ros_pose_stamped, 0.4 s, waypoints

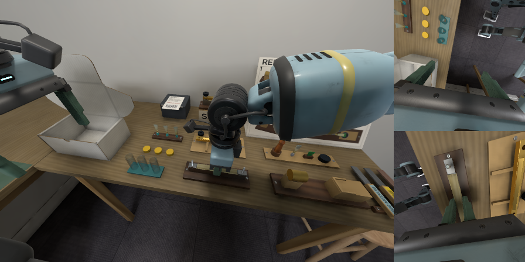R 465 -12 44, 1 0 -100, 100 -1 1, 17. L 360 287 219, 0 -1 -100, -100 1 0, 110. Base. Camera 241 13 383, 74 12 -67, 16 -99 0
right_pose: {position: {x: 0.4651, y: -0.0118, z: 0.0437}, orientation: {x: 0.710, y: 0.705, z: 0.003, w: 0.002}}
right_gripper: {position: 0.0166}
left_pose: {position: {x: 0.3602, y: 0.2873, z: 0.2192}, orientation: {x: 0.704, y: -0.711, z: 0.002, w: 0.005}}
left_gripper: {position: 0.1100}
base: {forward: 0.0000, left: 0.0000, turn_left: 0.000}

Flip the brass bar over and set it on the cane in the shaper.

right_pose: {position: {x: 0.4668, y: -0.0116, z: 0.0551}, orientation: {x: 0.709, y: 0.705, z: 0.002, w: 0.003}}
right_gripper: {position: 0.0326}
left_pose: {position: {x: 0.3882, y: 0.2590, z: 0.2187}, orientation: {x: 0.692, y: -0.699, z: 0.126, w: 0.128}}
left_gripper: {position: 0.0849}
base: {forward: 0.0004, left: 0.0004, turn_left: 0.000}
